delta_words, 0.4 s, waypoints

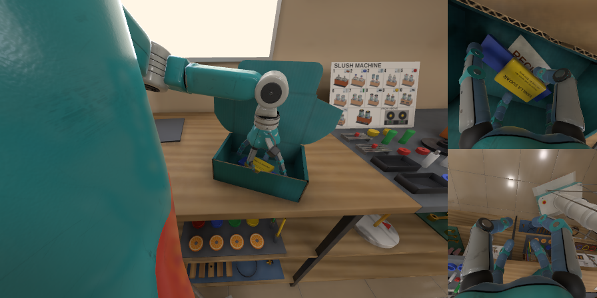R 374 152 -162, 0 100 0, -82 0 57, 46, tips 0 -29 123, 29 0 123, 0 30 123, -30 0 123. L 106 297 342, 1 100 -1, -71 0 -71, 53, tips 0 32 123, 80 0 120, 0 -34 123, -77 0 122. Base. Head 60 35. Camera 1137, 0 58 81, 100 0 0

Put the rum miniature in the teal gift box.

R right 0 open 1i500500500m500500500r500500500 L left 1 up 3 away 1 open 10t500507500i515500490m500495500r483500489 B500500500 E500500
